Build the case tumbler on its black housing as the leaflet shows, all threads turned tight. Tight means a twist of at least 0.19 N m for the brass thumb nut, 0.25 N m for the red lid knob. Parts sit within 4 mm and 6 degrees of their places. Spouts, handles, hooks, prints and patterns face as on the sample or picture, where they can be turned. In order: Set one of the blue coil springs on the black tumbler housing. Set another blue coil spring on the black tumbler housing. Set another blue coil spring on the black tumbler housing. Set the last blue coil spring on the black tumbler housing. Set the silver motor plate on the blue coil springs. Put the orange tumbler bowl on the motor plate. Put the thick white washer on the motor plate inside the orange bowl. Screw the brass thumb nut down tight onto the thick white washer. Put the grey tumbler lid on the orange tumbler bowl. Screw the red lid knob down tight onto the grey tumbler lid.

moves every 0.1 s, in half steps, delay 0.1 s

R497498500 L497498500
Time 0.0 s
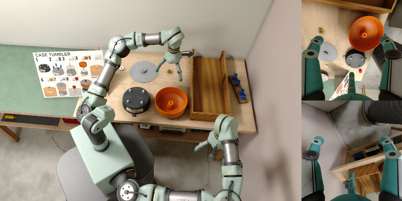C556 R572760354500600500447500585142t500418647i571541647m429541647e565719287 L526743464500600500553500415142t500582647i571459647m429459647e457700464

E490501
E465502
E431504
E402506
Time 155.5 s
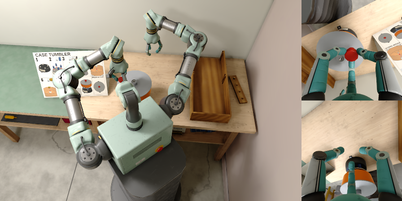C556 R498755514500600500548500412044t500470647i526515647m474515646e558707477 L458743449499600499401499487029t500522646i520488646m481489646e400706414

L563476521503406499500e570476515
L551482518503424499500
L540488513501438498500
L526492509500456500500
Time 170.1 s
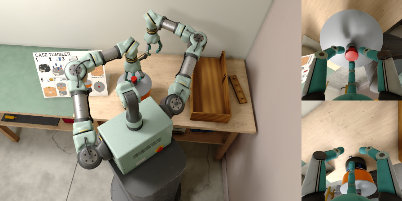C556 R498755514500600500548500412044t500470647i526515647m474515646e557707477 L473750455500600499597500475042t500529646i525486646m475486646e416693414

L500498496502360501500e499516508
L500498496500360500500
L500498496500360500500
L499498497500360500500
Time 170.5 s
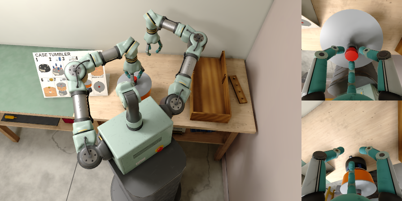C556 R498755514500600500548500412044t500470647i526515647m474515646e557706477 L473750455500600499583500556043t500529646i525486646m474485646e415694415

L499498497501358503500
L500498496501358503500e503520508
L500496496501360503500
L500496496500360500500
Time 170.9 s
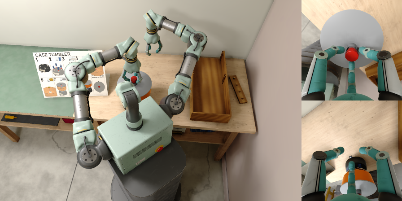C556 R498755514500600500548500412044t500470647i526515647m474515646e557706477 L473750455499600499513501599043t500529646i525486646m474485646e415696416

L500498496500360500500
L499498497502360501500
L500498496502360501500e502526510
L500498496502360501500
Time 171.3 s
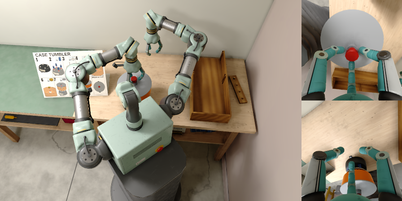C556 R498755514500600500548500412044t500470647i526515647m474515646e557706477 L473750455500600499434500575043t500529646i525486646m474485646e414700417

L500498496500360500500
L499498497500360500500
L499498497500360500500
L499498497502360501500e508532512
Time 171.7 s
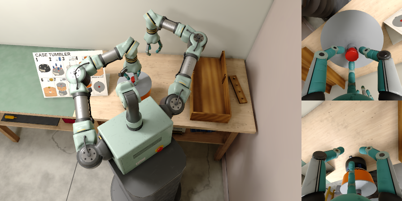C556 R498755514500600500548500412044t500470647i526515647m474515646e557706477 L473750455500600499400500501043t500529646i525486646m474485646e414704418

L500498496502360501500
L500498496500368500500
L500498496500408500500
L500498496500452500500
